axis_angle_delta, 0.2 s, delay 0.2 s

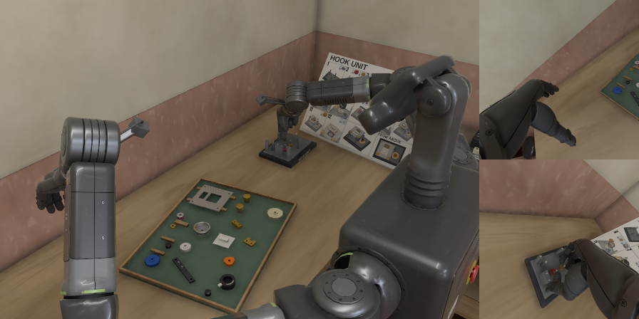R 583 -451 90, 5 4 -100, 66 -75 1, 10, tips 18 29 106, 18 65 108, 7 44 73, -10 40 64, -22 40 56. L 480 333 325, 0 0 -100, -100 0 0, 96, tips 15 12 123, 21 -106 124, 4 -106 125, -13 -107 122, -28 -104 102. Base. Camera -129 634 845, 53 -65 -55, -78 -63 -1

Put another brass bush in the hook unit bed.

right position: 0.6 10.5 -0.6; rotation: -0.16 0.26 0.95 2.3; thumb: 0.0 0.0 0.0; index: 0.0 0.0 0.0; middle: 0.0 0.0 0.1; ring: 0.0 0.0 0.1; little: 0.1 -0.1 0.3
left position: 0.0 0.0 0.0
base: 0.0 0.0 0.0
